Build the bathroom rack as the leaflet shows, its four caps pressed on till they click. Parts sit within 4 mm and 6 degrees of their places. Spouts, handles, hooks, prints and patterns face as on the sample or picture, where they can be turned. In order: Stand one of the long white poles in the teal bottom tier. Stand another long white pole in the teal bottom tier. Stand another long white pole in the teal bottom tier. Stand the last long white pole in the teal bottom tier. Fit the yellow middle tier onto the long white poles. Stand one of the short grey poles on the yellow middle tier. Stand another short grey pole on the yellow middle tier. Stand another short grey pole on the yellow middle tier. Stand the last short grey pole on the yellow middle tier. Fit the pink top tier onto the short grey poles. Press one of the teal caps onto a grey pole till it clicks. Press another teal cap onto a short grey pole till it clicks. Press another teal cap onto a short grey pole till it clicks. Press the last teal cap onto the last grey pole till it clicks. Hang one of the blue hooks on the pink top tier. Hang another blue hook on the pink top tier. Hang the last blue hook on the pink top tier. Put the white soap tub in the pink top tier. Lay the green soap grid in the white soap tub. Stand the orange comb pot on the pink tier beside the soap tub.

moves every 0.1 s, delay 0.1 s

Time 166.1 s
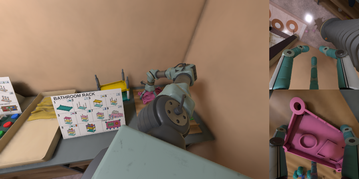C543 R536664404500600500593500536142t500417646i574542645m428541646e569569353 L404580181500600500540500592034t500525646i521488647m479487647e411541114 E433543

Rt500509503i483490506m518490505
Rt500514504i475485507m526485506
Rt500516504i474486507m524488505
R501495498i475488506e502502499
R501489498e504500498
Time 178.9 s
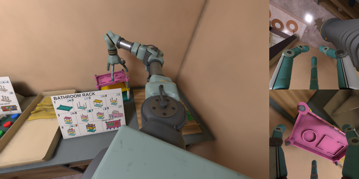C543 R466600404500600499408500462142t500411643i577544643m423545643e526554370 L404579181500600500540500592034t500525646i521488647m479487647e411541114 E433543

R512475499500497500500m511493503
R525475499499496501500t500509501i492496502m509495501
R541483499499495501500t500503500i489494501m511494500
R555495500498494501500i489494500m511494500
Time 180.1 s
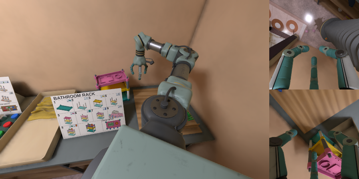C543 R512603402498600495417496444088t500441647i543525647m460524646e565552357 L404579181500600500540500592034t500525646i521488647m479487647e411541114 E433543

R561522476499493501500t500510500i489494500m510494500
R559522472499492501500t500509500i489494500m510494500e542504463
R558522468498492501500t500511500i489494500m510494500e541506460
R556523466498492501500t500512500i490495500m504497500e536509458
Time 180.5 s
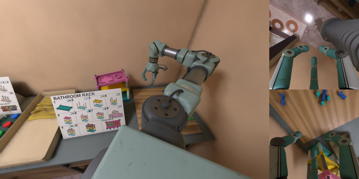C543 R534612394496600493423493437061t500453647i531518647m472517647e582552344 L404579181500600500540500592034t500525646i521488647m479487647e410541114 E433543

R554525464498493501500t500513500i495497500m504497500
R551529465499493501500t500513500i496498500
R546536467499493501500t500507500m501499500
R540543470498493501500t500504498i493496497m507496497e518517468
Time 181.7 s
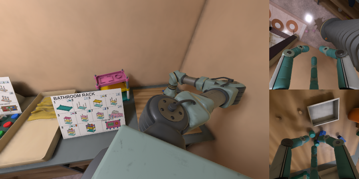C543 R567652372494599487439486422031t500476646i519511647m480511646e598570319 L403579181500600500540500592034t500525646i521488647m479487647e410541115 E433543

hold
hold
hold
R501504500
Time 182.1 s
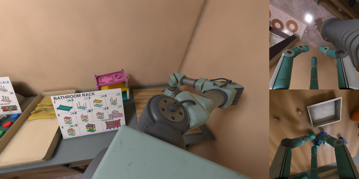C543 R567654372495599487439486422032t500475646i520512647m479512646e598571319 L403579181500600500540500592034t500525646i521488647m479487647e410541115 E433543

R501509501
R501515501
R501517500501500500500
R501516499
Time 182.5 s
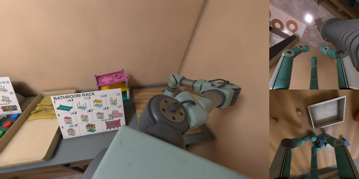C543 R567658372495599487439486422032t500475646i520512647m479512646e597572320 L403579181500600500540500592034t500525646i521488647m479487647e410541115 E433543

R501513499
R500507499
R500503499
hold
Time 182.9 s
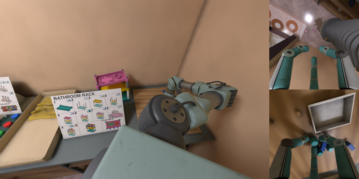C543 R567662372495599488439487422032t500475646i520512647m479512646e596575320 L403579181500600500540500592034t500525646i521488647m479487647e410541115 E433543

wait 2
Rt500504500i495497500m504498500
hold
Rt500504500m504498500
Rt500504500i495497499m504497500
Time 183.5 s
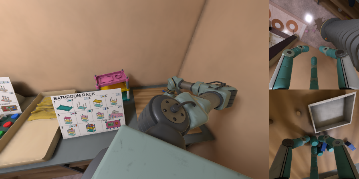C543 R567662372495599488439487422027t500478646i518510647m481511647e596576320 L403579181500600500540500592034t500525646i521488647m479487647e410541115 E433543

Rt500504500i495497499m504498500
Rt500504500i498499500m504497500
Rt500503498i494497497m506497497
Rt500508496i488493493m512493493
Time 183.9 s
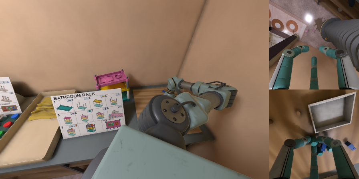C543 R567662372495599488439487422021t500481647i515509647m484509647e596576320 L403579181500600500540500592034t500525646i521488647m479487647e410541115 E433543

Rt500512494i483490490m517491490
Rm515491491
R501495499i485491491
R501488499
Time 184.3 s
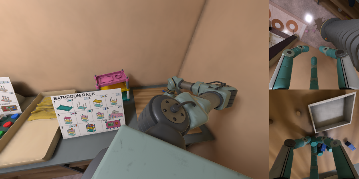C543 R567662372495599488439487422018t500482646i514508646m485508646e596576320 L403579181500600500540500592034t500525646i521488647m479487647e410541115 E433543

R500475499500502500500m515492492e504489498
R498462499500506500500e506482497
R493450500500510500500e506478498
R486442501500512500500e505474500
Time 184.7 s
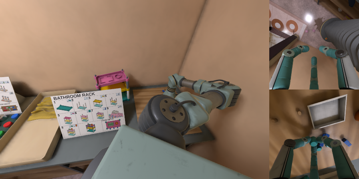C543 R567656372494599488437487423018t500481646i514507646m485508646e597572319 L403579181500600500540500592034t500525646i521488647m479487647e410541115 E433543

R476439503500513500500e502475504
R468440504500513500500e498476510
R460445505500513500500e493481517
R454450505499513500500e489487522
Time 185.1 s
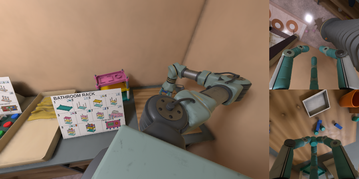C543 R559635374493599489426488434018t500481646i514507646m485508646e598563320 L403579181500600500540500592034t500525646i521488647m479487647e410541115 E433543

R449455506499514500500
R445459506500514501500
R442464507500514501500
R440468507500514501500e472499537
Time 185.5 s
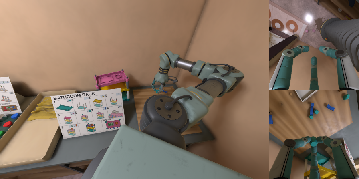C543 R542618376492599490416488447018t500481646i514507646m485508646e594559329 L403579181500600500540500592034t500525646i521488647m479487647e410541115 E433543

R439472507500514500500e466501540
R437475508500514500500e460501542
R437476508500513500500e457497541
R436477508500513501500e454495539
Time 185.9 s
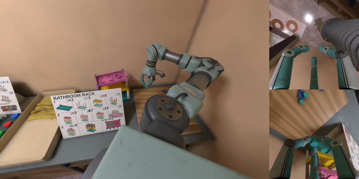C543 R520608379490599492408488463018t500481646i514507646m485508646e582558343 L403579181500600500540500592034t500525646i521488647m479487647e410541115 E433543

R436477507500514501500e450494537
R436477507500514501500
R436478507500514500500
R436478507500514500500
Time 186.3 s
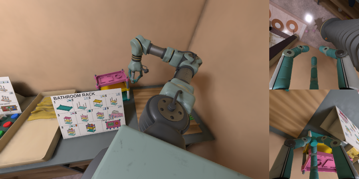C543 R497600382488599494403487479018t500481646i514507646m485508646e566556357 L404579181500600500540500592034t500525646i521488647m479487647e411541115 E433543

R436478507501514500500
R436478508501514501500
R436478508501513501500
R436478508500513501500
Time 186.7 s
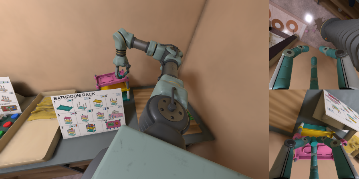C543 R474593386488599496401488496018t500481646i514507646m485508646e546551366 L404579181500600500540500592034t500525646i521488647m479487647e411541114 E433543

R436478508500513500500
R436478508500514500500e433482504
R438480508501514500500
R442482508501513501500
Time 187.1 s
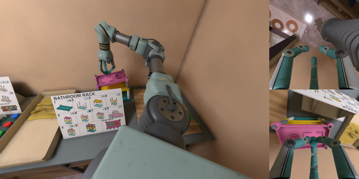C543 R450586389488599497401488512018t500481646i514507646m485508646e523546370 L404579181500600500540500592034t500525646i521488647m479487647e411541114 E433543

R450485508501511501500t500513494i486491492m514492492
R459488508501508501500
R471493508501506500500
R482499509501504500500
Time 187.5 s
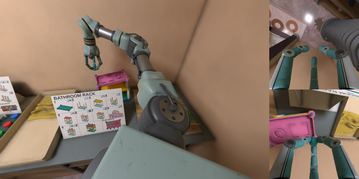C543 R432581393487599500404488526018t500482646i514507646m485508646e503541368 L404579181500600500540500592034t500525646i521488647m479487647e412541114 E433543

R491506514500503500500
R496513521
R498521523
R499528519
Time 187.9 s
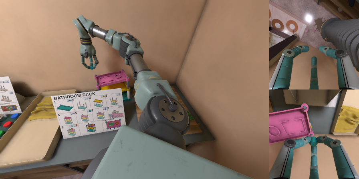C543 R426582398487599500405488530018t500482646i514507646m485508646e495540367 L404579181500600500540500592034t500525646i521488647m479487647e412541114 E433543

R500530511501500501500
R500525504
R501517500
R502508499
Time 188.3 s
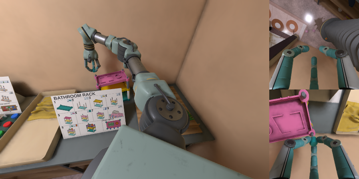C543 R426592403487599501405487530018t500482646i514507646m485508646e493546366 L404579181500600500540500592034t500525646i521488647m479487647e412541114 E433543

R502503499
R501501498
hold
hold
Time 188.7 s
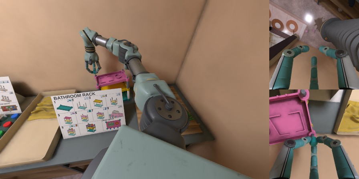C543 R426595404487599501406487530018t500482646i514507646m485508646e494547367 L404579181500600500540500592034t500525646i521488647m479487647e411541114 E433543

R501499499
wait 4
R502499499
hold
hold
R501500498499500498500t500522487i475485483m525486483
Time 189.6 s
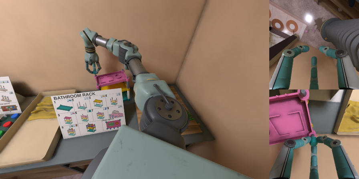C543 R426596404487599501405487530018t500482646i514507646m485508646e494547367 L404579181500600500540500592034t500525646i521488647m479487647e411541114 E433543

R501502498498500496500t500533476i463478465m538479465
R500504498498500496500t500537472i459476458m541476459
R500505499498500496500t500535473m540476459
R501506499i459476458
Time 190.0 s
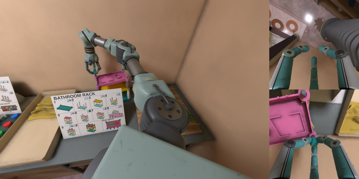C543 R426597403490600499405491530016t500484644i513508646m486509645e491547366 L404579181500600500540500592034t500525646i521488647m479487647e411541114 E433543

R502508499m540475459
R502509499t500534475
R502509500
R501509500
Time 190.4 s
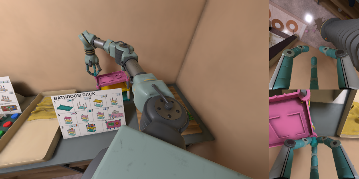C543 R426600403492600498405493530016t500484644i513508646m486509645e489548365 L404579181500600500540500592034t500525646i521488647m479487647e412541114 E433543

R501510501
R501511501
R501513502
R501517502
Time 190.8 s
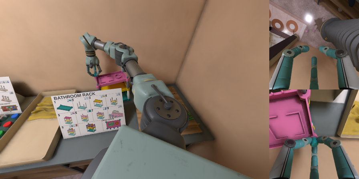C543 R425602405492600498405492530016t500485644i513508646m486509645e489550366 L404579181500600500540500592034t500525646i521488647m479487647e411541115 E433543

R501519503t500533476i459476456m540475458
R501519504
hold
hold
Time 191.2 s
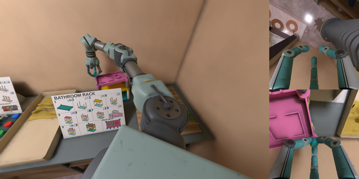C543 R424603406491600499405492530015t500484644i513508645m487509644e487551367 L403580182500600500540500592034t500525646i521488647m479487647e410541116 E433543

R502518503
hold
hold
R502513502t500526484i466480471m533480473
R502509501t500509496i486492493m513492493
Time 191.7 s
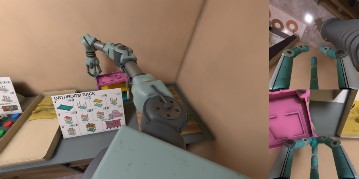C543 R424603406491600498405492530015t500484644i513508645m487509644e486551367 L403580182500600500540500592034t500525646i521488647m479487647e410541117 E433543

R502505500t500499500i500500501m500500501
R502503500t500498500i501501500m499501500
R502501499t500497500i502501500m498501500
R502497499t500497500i502501499m497501499
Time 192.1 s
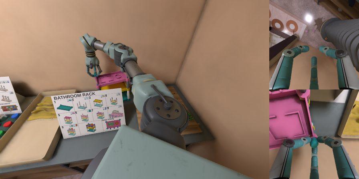C543 R425604404492600498405493530021t500481644i515509646m485510645e488550365 L404579181500600500540500592034t500525646i521488647m479487647e411541115 E433543

R502490498t500491501i509505500m492504501
R502485498t500489502i510505500
R502478499t500493502i507504501m494503502
R502474500t500499501m496501501
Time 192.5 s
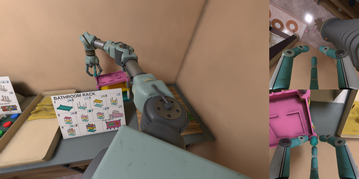C543 R426601404492600498405493530038t500472646i523513646m478514646e489549365 L404579181500600500540500592034t500525646i521488647m479487647e412541114 E433543

R501471502t500501501
R501473501
R501479499
R501485495
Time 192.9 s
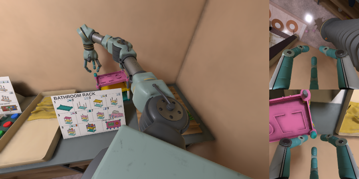C543 R426592405492600498405493530041t500472647i525514646m476514647e487544364 L404579181500600500540500592034t500525646i521488647m479487647e412541114 E433543

hold
hold
R502498499
hold
hold
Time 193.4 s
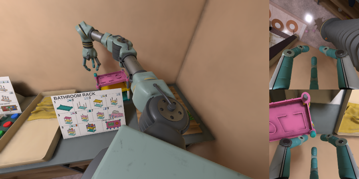C543 R426589404492600498405493530041t500472647i525514646m476514647e487542364 L404579181500600500540500592034t500525646i521488647m479487647e411541114 E433543

hold
B494505500
B482514500
B469525500
B460533500
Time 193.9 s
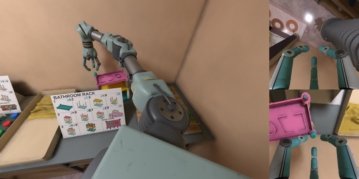C543 R426590403493600497405494530041t500472647i525514646m476514647e489542361 L405579180501600499540500592034t500525646i521488647m479487647e413541111 E433543

B456537500
B456536500
B461531500
B471523500
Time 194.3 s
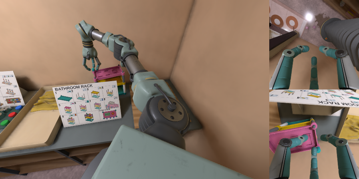C543 R426587404492600499405492530041t500472647i525514646m476514647e487542366 L405579180500600501540499592034t500525646i521488647m479487647e412542114 E433543

R496507508 B485512500
hold
hold
hold
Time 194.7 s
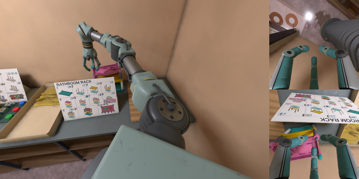C543 R425588405492600498405493530041t500472647i525514646m476514647e484542366 L403580183500600500540500592034t500525646i521488647m479487647e409541118 E433543

hold
hold
hold
hold
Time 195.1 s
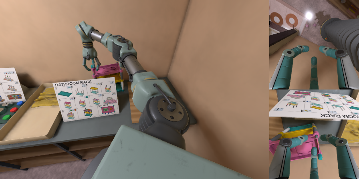C543 R426589404492600498405493530041t500472647i525514646m476514647e488542363 L405579181500600500540500592034t500525646i521488647m479487647e412541113 E433543

hold
hold
hold
hold
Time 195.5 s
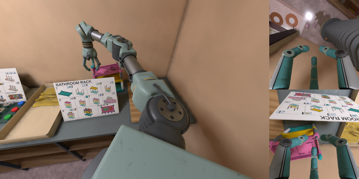C543 R425589404492600498405493530041t500472647i525514646m476514647e487542364 L404579181500600500540500592034t500525646i521488647m479487647e411541115 E433543

R503497498t500501500m501500500
R504491497501499500500t500503499i497498499m503498499
R506485497501498500500t500508498i491495497m509495497
R516483496501496499500t500501500i499499500m500499500
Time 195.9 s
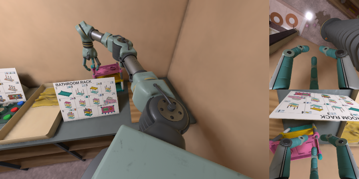C543 R426589404492600498405493530040t500473647i524514646m476514646e487542364 L404579181500600500540500592034t500525646i521488647m479487647e412541114 E433543

R529485496502494498500t500498501m498501501
R545493495502492497500t500496501
R557501493503490497500
R564510492503489497500
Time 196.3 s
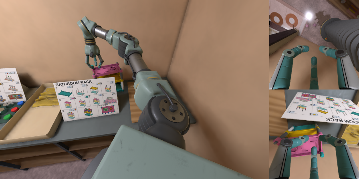C543 R434584403494600500403494524036t500474647i523513646m477513646e497539367 L404579181500600500540500592034t500525646i521488647m479487647e412541114 E433543

R565515491503489497500
R563519491503489496500
R561521492503489496500
R560522492503488496500
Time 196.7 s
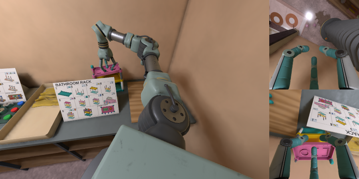C543 R456589400498600504401497510038t500473647i523513646m477513647e521544370 L404579181500600500540500592034t500525646i521488647m479487647e411541114 E433543

R561523492503489496500
R561524492503489496500
R561524491503489496500 L501499499
R561525492503489496500
